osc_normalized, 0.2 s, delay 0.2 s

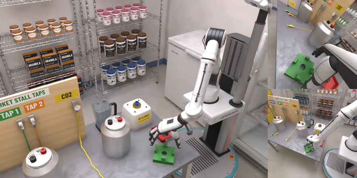R 527 172 77, 0 0 -100, 75 -66 0, 136, tips 21 -15 176, 34 147 177, 9 147 178, -14 57 94, -31 55 84. Base. Camera 1150 932 1120, -40 -73 -56, -88 48 0

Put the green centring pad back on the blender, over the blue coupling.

[-0.007, -0.009, -0.111, 0.000, 0.000, 0.000, -1.00, -0.001, 0.014, 0.002, 0.000, -0.016, 0.001, 0.000, -0.010, 0.000, 0.000, 0.000, 0.000, 0.000, 0.000, 0.000, 0.000, 0.000, 0.000]
